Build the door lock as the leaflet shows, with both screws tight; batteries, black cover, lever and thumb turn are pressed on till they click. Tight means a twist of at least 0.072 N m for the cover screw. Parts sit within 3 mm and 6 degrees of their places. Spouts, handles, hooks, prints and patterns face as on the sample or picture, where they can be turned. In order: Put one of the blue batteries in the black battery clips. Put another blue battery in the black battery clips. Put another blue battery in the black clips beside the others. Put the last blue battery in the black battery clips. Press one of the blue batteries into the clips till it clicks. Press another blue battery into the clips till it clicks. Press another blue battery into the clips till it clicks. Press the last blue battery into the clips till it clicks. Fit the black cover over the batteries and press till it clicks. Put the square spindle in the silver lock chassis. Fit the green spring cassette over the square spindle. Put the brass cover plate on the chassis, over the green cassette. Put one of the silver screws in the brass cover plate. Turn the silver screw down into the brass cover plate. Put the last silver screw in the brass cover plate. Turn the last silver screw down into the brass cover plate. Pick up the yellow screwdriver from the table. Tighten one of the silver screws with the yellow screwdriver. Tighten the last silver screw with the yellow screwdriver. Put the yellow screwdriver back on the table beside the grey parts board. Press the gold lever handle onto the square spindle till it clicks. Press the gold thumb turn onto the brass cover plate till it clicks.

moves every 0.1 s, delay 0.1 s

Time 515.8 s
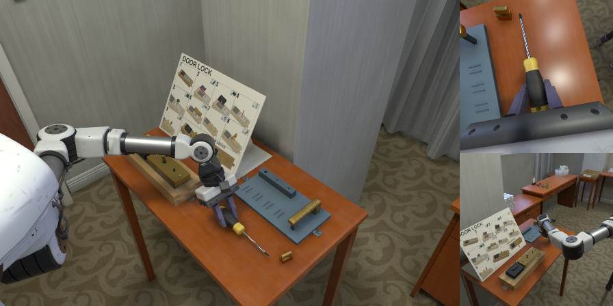C540 R493707424527591468424500434032e388643433

R489498536
R493500525
R496501513
R499500504
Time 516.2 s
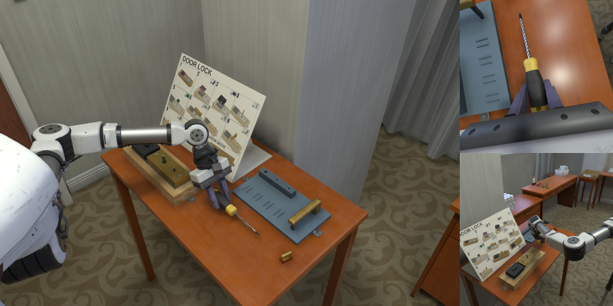C540 R488706438527591468424500434032e385642433

hold
hold
hold
R500508500
R500515500
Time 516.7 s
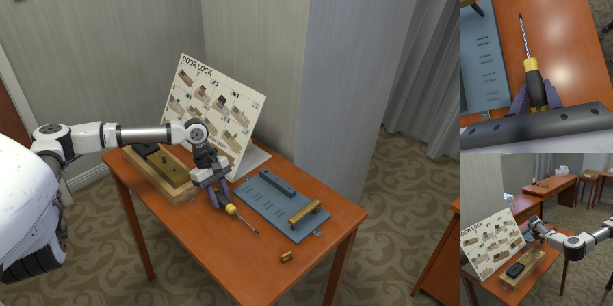C540 R488706439527591468425500434032e385642433

R500515499
R500510499
R500505500
hold
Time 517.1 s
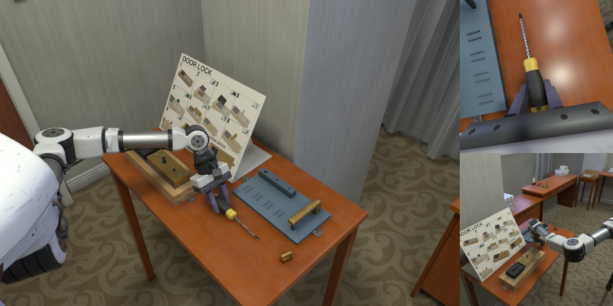C540 R488712438527591468424500434032e385645433

hold
hold
R500500500500500500511
hold
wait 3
